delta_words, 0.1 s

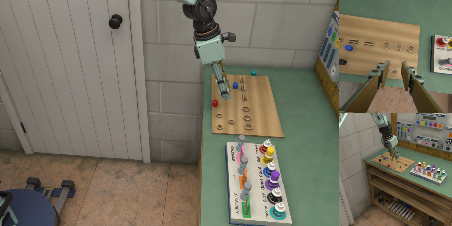R 211 686 958, 34 94 -4, -11 -1 -99, 35. Camera 821, 0 64 77, 100 0 0

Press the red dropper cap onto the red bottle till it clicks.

R left 13 down 18 away 43 tipaway 0
